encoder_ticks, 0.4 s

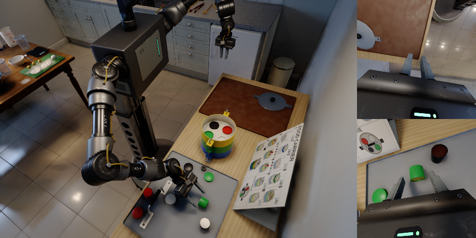R joints 62 60 -112 105 3 -50 -74, 545 -413 55, 71 -11 -70, -16 -99 0, 64. L joints 129 58 -131 128 -73 11 -125, 403 395 292, 0 0 -100, -99 16 0, 22. Torso joints 881. Base. Camera 669 -748 1013, -33 58 -75, 91 42 -7
2750,2732,775,3237,2080,1484,1201,64,3513,2708,556,3503,1220,2175,630,22,881,0,0,2048

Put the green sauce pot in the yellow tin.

2727,2691,777,3150,2094,1529,1205,64,3514,2708,556,3503,1220,2174,630,22,881,0,0,2048
